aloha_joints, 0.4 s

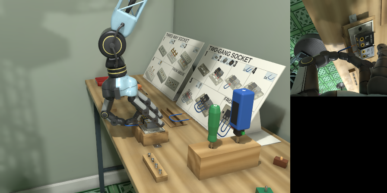R joints 18 82 15 123 29 -35 8, 454 -16 56, 10 -6 -99, 63 -77 11, 0, tips 0 -12 158, 30 115 164, 0 8 161, -30 118 163. Torso joints 886. Camera -110 -606 459, 70 62 -35, 66 -75 0
[0.322, 1.430, 0.258, 2.140, 0.511, -0.606, 0.138, 0.00, 0.000, -0.012, 0.158, 0.030, 0.115, 0.164, 0.000, 0.008, 0.161, -0.030, 0.118, 0.163, 0.886]

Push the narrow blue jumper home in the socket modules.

[0.339, 1.446, 0.269, 2.148, 0.481, -0.666, 0.162, 0.00, 0.000, -0.011, 0.157, 0.030, 0.115, 0.164, 0.000, 0.006, 0.160, -0.030, 0.118, 0.162, 0.886]
